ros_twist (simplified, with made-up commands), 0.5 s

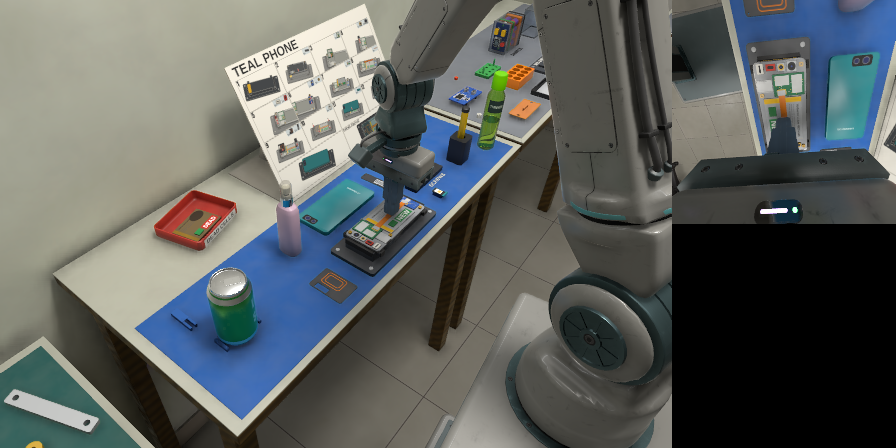R 413 -188 794, 0 0 -100, 100 -10 0, 0. Base. Camera 120 431 1359, 41 -62 -67, -84 -55 0

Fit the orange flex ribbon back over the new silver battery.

twist: {linear: {x: 0.000, y: 0.001, z: -0.033}, angular: {x: 0.00, y: 0.00, z: 0.00}}
gripper: {position: 0.000}
cmd_vel: {linear: {x: 0.000, y: 0.000}, angular: {z: 0.000}}
